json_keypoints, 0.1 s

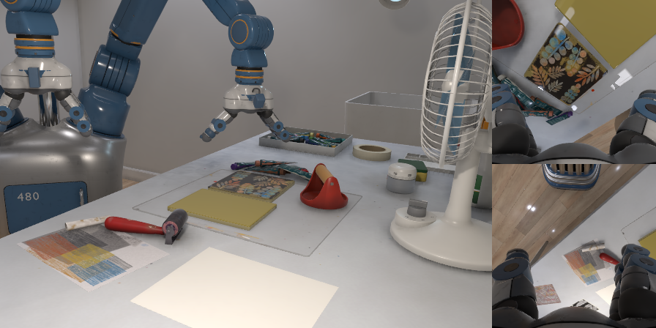R 446 38 169, 0 0 -100, 0 100 0, 115, tips 0 -72 116, 15 70 117, -15 70 117. L 393 432 123, 0 0 -100, 0 -100 0, 115, tips 0 89 103, 15 -86 108, -15 -86 108. Camera 1245 139 320, -91 31 -27, 32 95 4
{"right": {"points": [446.1, 38.4, 289.1, 446.0, -28.9, 169.1, 446.0, 105.7, 169.1], "thumb": [0.0, -71.6, 115.8], "index": [15.3, 70.4, 117.4], "middle": [-15.3, 70.4, 117.4]}, "left": {"points": [392.7, 432.4, 242.7, 392.6, 365.1, 122.7, 392.6, 499.7, 122.7], "thumb": [0.0, 88.7, 103.0], "index": [15.2, -85.8, 107.8], "middle": [-15.2, -85.8, 107.8]}}

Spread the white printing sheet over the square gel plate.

{"right": {"points": [446.0, 38.4, 289.0, 446.0, -28.9, 169.0, 446.0, 105.7, 169.0]}, "left": {"points": [392.7, 432.5, 242.5, 392.7, 365.2, 122.5, 392.7, 499.8, 122.5], "thumb": [0.0, 91.4, 100.6], "index": [15.2, -90.2, 103.2], "middle": [-15.2, -90.2, 103.2]}}
